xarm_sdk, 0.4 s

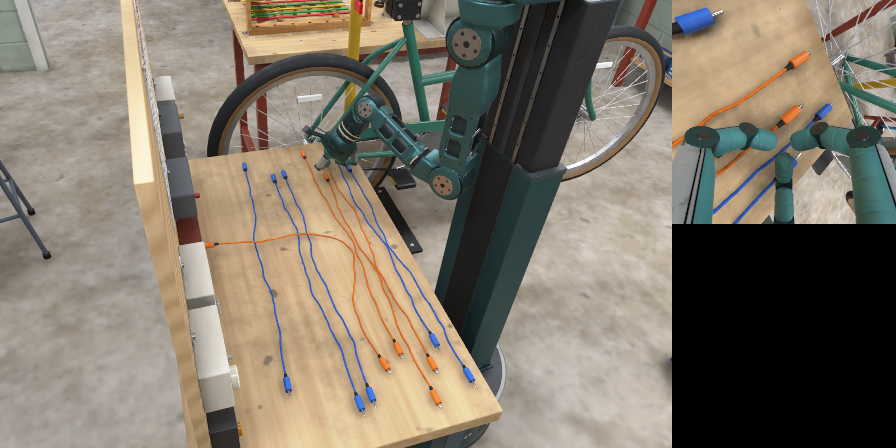R 243 -313 36, -6 -55 -83, -91 -32 28, 16, tips 0 -17 136, 14 8 136, -14 8 136. Base. Camera 796 858 938, -33 -67 -66, -91 41 5
arm.set_servo_cartesian([242.5, -312.7, 36.0, 161.7, -28.5, -61.8])
arm.set_gripper_position(94)
arm.move_thumb(0.0, -16.7, 136.5)
arm.move_index(14.0, 8.1, 136.5)
arm.move_middle(-14.3, 8.3, 136.3)
base.move(0.0, 0.0, 0.0)

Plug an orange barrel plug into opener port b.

arm.set_servo_cartesian([245.9, -336.5, 11.4, 161.7, -28.4, -62.2])
arm.set_gripper_position(87)
arm.move_thumb(0.0, -15.2, 136.5)
arm.move_index(13.1, 7.6, 136.4)
arm.move_middle(-13.5, 7.6, 136.3)
base.move(-0.1, 0.0, 0.0)
